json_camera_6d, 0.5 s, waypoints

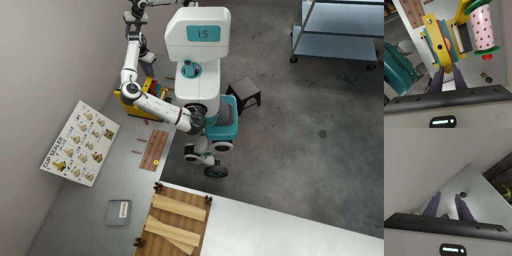R -379 -573 1346, -42 38 82, 82 -23 53, 46. L -247 -311 1259, 8 46 89, -88 -38 28, 27. Base. Camera 1209, -9 -45 -89
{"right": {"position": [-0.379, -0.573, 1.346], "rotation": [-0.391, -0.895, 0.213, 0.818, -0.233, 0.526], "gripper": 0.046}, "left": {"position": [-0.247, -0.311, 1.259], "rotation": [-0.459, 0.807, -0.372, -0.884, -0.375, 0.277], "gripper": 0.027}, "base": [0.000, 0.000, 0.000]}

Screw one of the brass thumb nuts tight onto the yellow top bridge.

{"right": {"position": [-0.379, -0.573, 1.346], "rotation": [-0.391, -0.895, 0.213, 0.818, -0.233, 0.526], "gripper": 0.046}, "left": {"position": [-0.247, -0.312, 1.259], "rotation": [-0.996, 0.075, 0.050, -0.044, -0.888, 0.458], "gripper": 0.000}, "base": [0.000, 0.000, 0.000]}
